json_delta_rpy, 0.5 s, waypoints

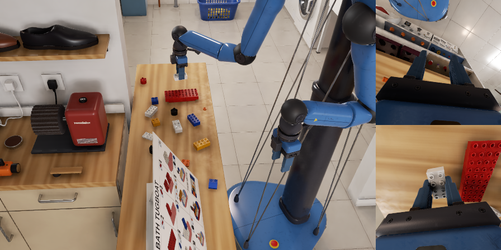R 350 -526 69, 0 -1 -100, 5 100 -1, 31. L 236 216 157, 0 0 -100, 0 100 0, 49. Base. Camera 791 863 1034, -24 -71 -67, -94 33 0

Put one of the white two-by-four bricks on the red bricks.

{"right": {"position": {"x": 39.2, "y": 71.8, "z": -11.6}, "rotation": {"roll": 0.3, "pitch": 0.1, "yaw": -8.7}, "grip": 0.00}, "left": {"position": {"x": -0.4, "y": -0.1, "z": 0.1}}, "base": {"forward": 0.0, "left": -0.1, "turn_left": 0.0}}
